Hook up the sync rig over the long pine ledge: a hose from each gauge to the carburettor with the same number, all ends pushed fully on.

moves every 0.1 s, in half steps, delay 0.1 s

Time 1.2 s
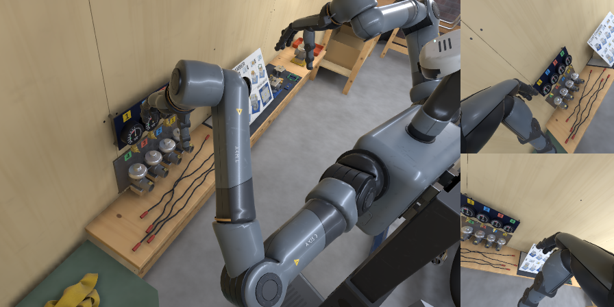C546 R559607455500600499439501579096t517487622i529606624m506607625r482607621e651579483 L481624383501600500561499421096t517513622i529394623m506393625r482393621e526633302

hold
B504500506
B516500520
L498502502 B530501539
R488504508 L490504506 B541502555
B545503560
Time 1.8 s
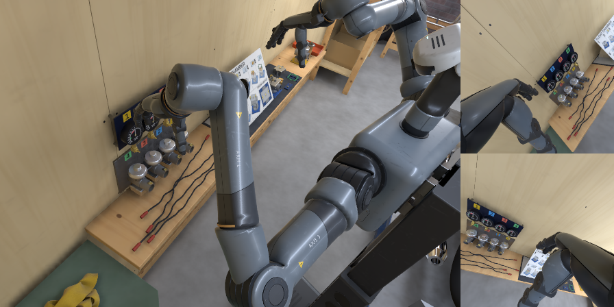C546 R546607455500600499431500573096t517487622i529606624m506607625r482607621e633579493 L475624376500600500569500428096t517513622i529394623m506393625r482393621e527634300

L487506503 B544502557
B536502545
B525501530
B510500512
R520494494 L517492498
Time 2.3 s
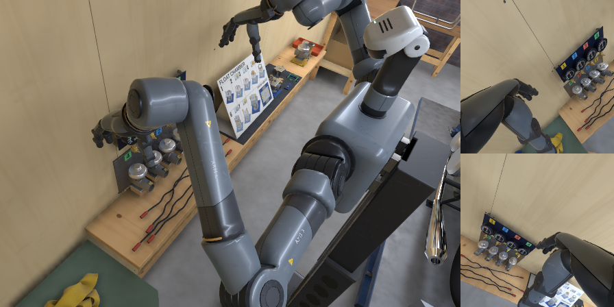C546 R520608454501600499421502562096t517487622i529606623m506607625r482607621e604579504 L462625365501600500579499439096t517513622i529394623m506393625r482393621e528634297

R516496500
hold
hold
hold
hold
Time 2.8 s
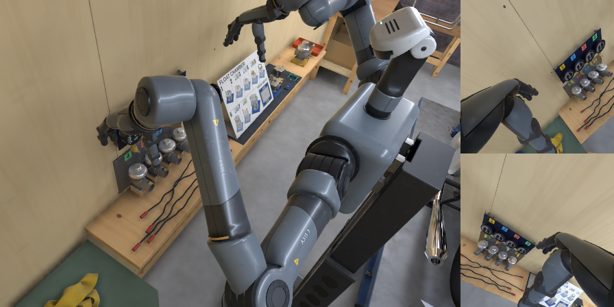C546 R522607455501600499422501562096t517487622i529606623m506607625r482607621e605579504 L464625366501600500579499438096t517513622i529394623m506393625r482393621e527633298

hold
hold
hold
hold
Lm500508500r500502501
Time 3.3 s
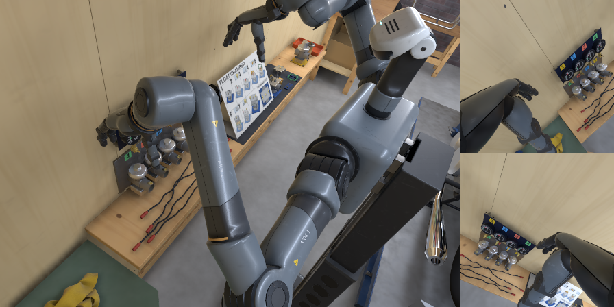C546 R523607454500600499422501562096t517487622i529606623m506607625r482607621e605579504 L464624366501600500579499438096t517513622i529394623m506393625r482393621e527633298

Lm500530495r502525501
Lm500553475r505554485
Li500501500m500551455r504559459
Lm500530458r502539447
Lm500510475
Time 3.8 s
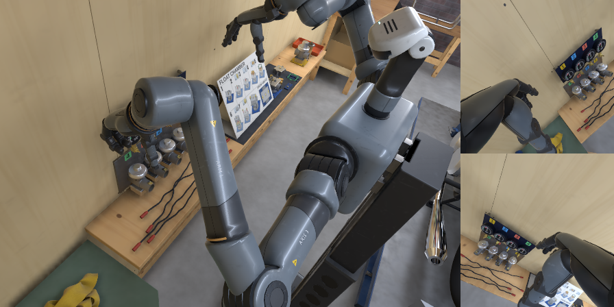C546 R522607454501600499422501562096t517487622i529606623m506607625r482607621e605579504 L464624365501600500579499438073t517513622i529395624m506452590r487454594e527633298

hold
Lr500500495
hold
Rm500492500r500498500
Rm500470495r502475501
